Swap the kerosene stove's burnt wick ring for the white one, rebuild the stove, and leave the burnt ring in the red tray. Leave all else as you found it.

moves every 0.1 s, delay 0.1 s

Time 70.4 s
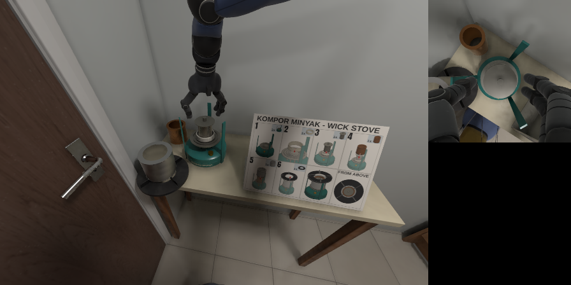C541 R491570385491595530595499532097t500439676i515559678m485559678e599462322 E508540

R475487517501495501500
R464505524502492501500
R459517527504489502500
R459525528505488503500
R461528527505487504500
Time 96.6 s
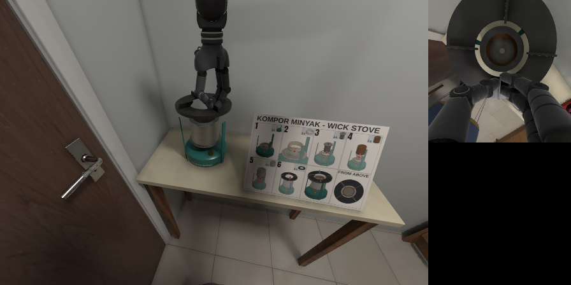C541 R501559372500600500582500557000t500490676i515510678m485510678e595454315 E508540

R499507499503500501500
R499517499504500501500
R500521499504500500500
R499519499
R498515498
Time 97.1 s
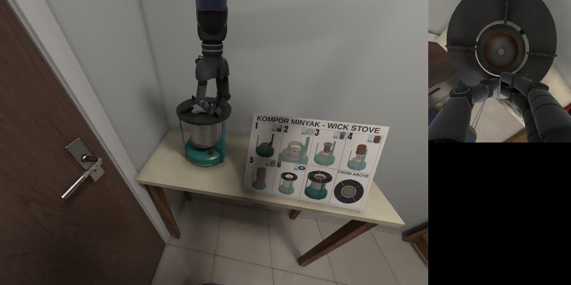C541 R501567372500600504582498557000t500490676i515510678m485510678e597458318 E508540

R498511498500501500500t500519490i500483492m500484493
R499505499t500507497i500494498m500494498
Rt500499500i500501500m500501500
R499499499t500498500i500502500m500502500
Rt500497500i500503500m500503500
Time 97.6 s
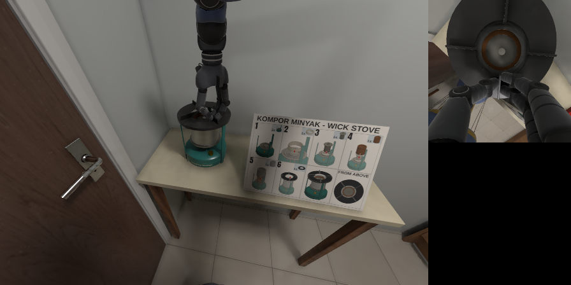C541 R501570372500600504583498556002t500487676i515512678m485511678e598459320 E508540

Rt500496500i500504500m500504500
Rt500494500i500505500m500506500
Rt500493500
Rt500493501
R499499499
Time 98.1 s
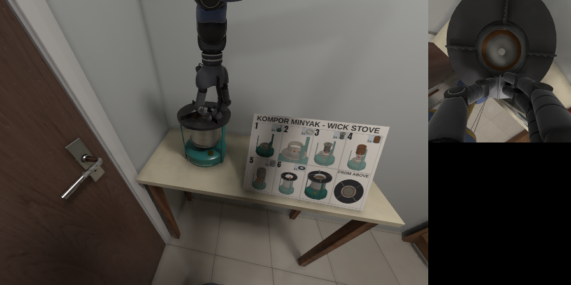C541 R501570372500600504583498556015t500480676i515517678m485517678e598460320 E508540

hold
hold
R499487499t500490500i500508500m500508500
R499473498501500500500t500491500i500505500m500505500
R501462493504501502500t500489500i500512500m500512500e510484479
R504461485506503504500t500486500i500518500m500517500e522485474
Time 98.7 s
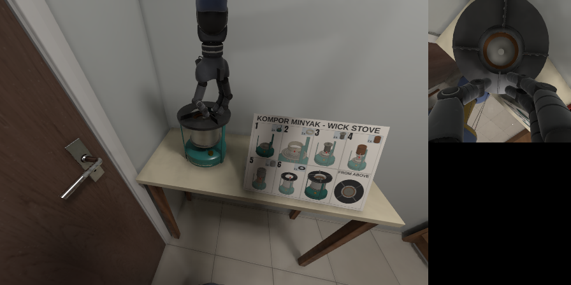C541 R501561371499600506583498556032t500469677i515524678m485524678e600455314 E508540

R508463476510505506500t500481500i500524500m500524500
R511468471513506507500t500477500i500526500m500526500
R512473469514507508500t500479500i500522500m500523500
R511475468514508508500
R510476466514507509500
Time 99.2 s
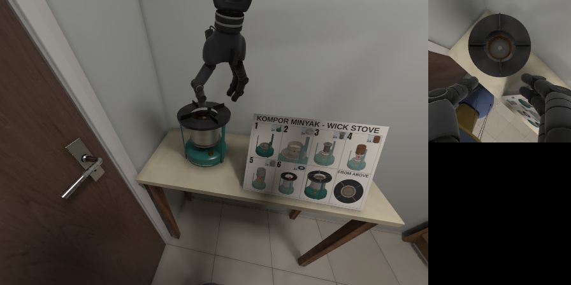C541 R507545358488595529589497545096t500440677i515558679m485558678e620451297 E508540

R511476465514507508500e539498461
R511479467511506506500e531497464
R509483473507504505500e524499471
R504490485503502503500
hold
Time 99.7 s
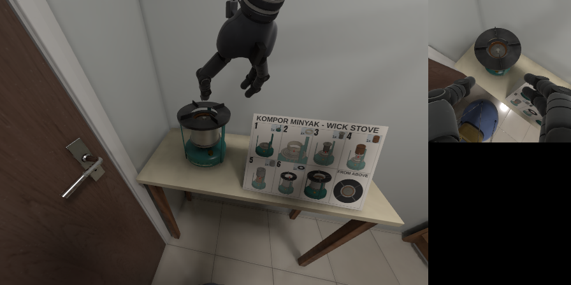C541 R512536344481586547593500536100t500438677i515560679m485560678e633450282 E508540

hold
hold
R499499498
R499498497
R499499497
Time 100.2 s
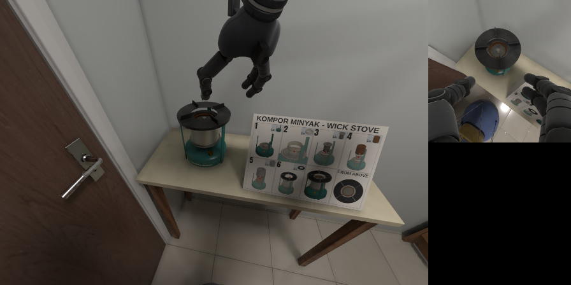C541 R512536344481587547593501536100t500438677i515560679m485560678e634450281 E508540

hold
hold
hold
hold
hold
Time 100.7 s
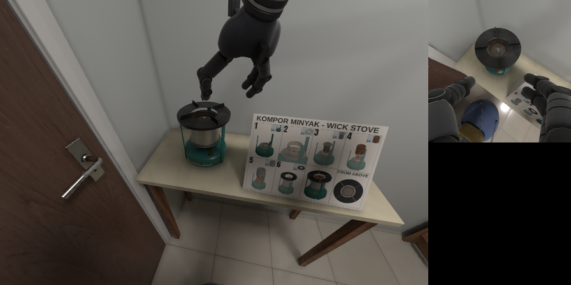C541 R512536344481587546593501536100t500438677i515560679m485560678e634450281 E508540

hold
hold
hold
hold
hold
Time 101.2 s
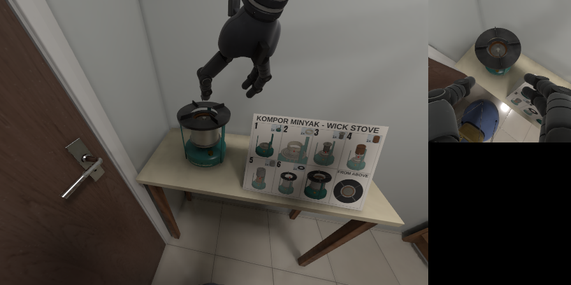C541 R512536344481587546593501536100t500438677i515560679m485560678e634450281 E508540

done
